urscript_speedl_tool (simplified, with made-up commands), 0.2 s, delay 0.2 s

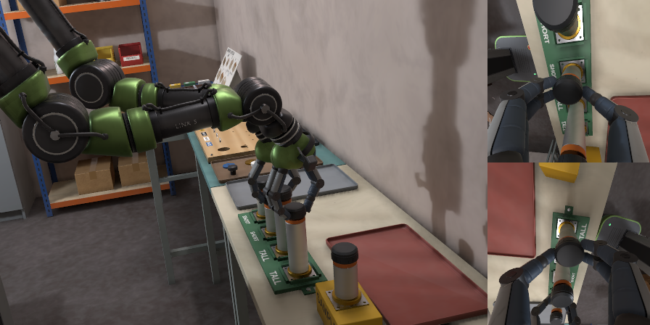R 55 442 967, -5 100 -3, -91 -5 -42, 35, tips 0 -27 145, 12 25 146, -12 25 146. L 16 492 1158, -13 99 1, 99 13 -2, 35, tips 0 26 144, 12 -26 146, -12 -26 146. Base. Camera 1439, -3 33 94, 99 10 0

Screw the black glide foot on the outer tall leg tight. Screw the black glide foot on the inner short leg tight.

right: speedl(in_tool([0.000, 0.000, 0.000, 0.00, 0.02, -0.48]), a=5)
right: rq_move(183)
right: set_thumb([0.000, -0.041, 0.006])
right: set_index([0.000, 0.031, 0.005])
right: set_middle([0.000, 0.030, 0.005])
left: speedl(in_tool([0.000, -0.001, -0.005, 0.00, -0.07, -0.48]), a=5)
left: rq_move(183)
left: set_thumb([0.000, 0.042, 0.010])
left: set_index([0.000, -0.035, 0.010])
left: set_middle([0.000, -0.035, 0.010])
set_base([0.000, 0.000, 0.00])
